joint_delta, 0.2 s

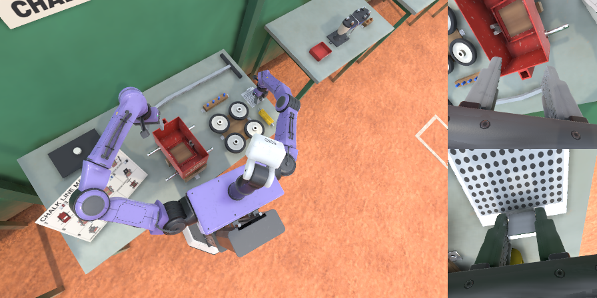R joints 100 39 17 50 124 72 -45, 534 -521 26, -17 -4 -99, 21 -98 0, 32. L joints 147 46 57 102 -7 -108 58, 433 173 413, -8 -20 -98, 40 89 -21, 50. Torso joints 745. Base. Camera 12 219 1321, 23 -27 -93, -44 -88 15

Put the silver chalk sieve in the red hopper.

R498500501498501500499490 L472604478494499418386500 B500500500
